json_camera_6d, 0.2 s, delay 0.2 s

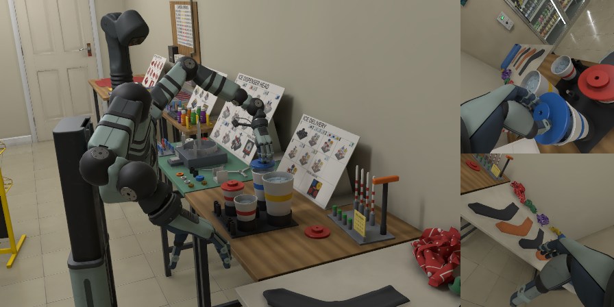R -59 204 966, 5 95 31, 99 -8 11, 81, tips 13 -10 103, 18 89 104, 3 90 105, -11 90 102. L 119 20 1899, 5 95 31, -28 -28 92, 29, tips 13 -20 104, 18 -61 105, 3 -62 105, -10 -56 102. Base. Camera 813, -5 -95 -31
{"right": {"position": [-0.059, 0.204, 0.966], "rotation": [-0.128, -0.302, 0.945, 0.991, -0.085, 0.107], "gripper": 0.081, "thumb": [0.013, -0.010, 0.103], "index": [0.018, 0.089, 0.104], "middle": [0.003, 0.090, 0.105], "ring": [-0.011, 0.090, 0.102]}, "left": {"position": [0.119, 0.020, 1.899], "rotation": [-0.958, 0.135, -0.254, -0.283, -0.284, 0.916], "gripper": 0.029, "thumb": [0.013, -0.020, 0.104], "index": [0.018, -0.061, 0.105], "middle": [0.003, -0.062, 0.105], "ring": [-0.010, -0.056, 0.102]}, "base": [0.000, 0.000, 0.000]}

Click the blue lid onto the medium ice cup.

{"right": {"position": [-0.059, 0.204, 0.966], "rotation": [-0.128, -0.303, 0.944, 0.991, -0.084, 0.108], "gripper": 0.081, "thumb": [0.013, -0.010, 0.103], "index": [0.018, 0.089, 0.104], "middle": [0.003, 0.090, 0.105], "ring": [-0.011, 0.090, 0.102]}, "left": {"position": [0.118, 0.020, 1.900], "rotation": [-0.958, 0.136, -0.254, -0.283, -0.283, 0.916], "gripper": 0.014, "thumb": [0.015, -0.047, 0.094], "index": [0.017, -0.042, 0.100], "middle": [0.003, -0.051, 0.102], "ring": [-0.010, -0.056, 0.102]}, "base": [0.000, 0.000, 0.000]}
